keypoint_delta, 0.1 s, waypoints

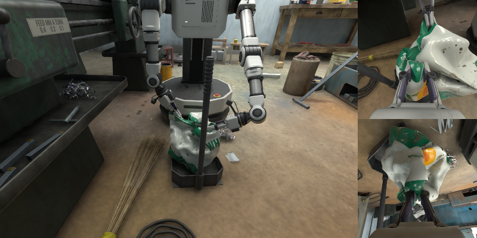R -4 457 803, 52 85 -10, 39 -14 91, 0. L 155 471 704, -89 42 17, 29 24 93, 22. Camera 733, 0 52 86, 100 0 0

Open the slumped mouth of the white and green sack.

R500499500501501503497502495 L500499500499500493503503507
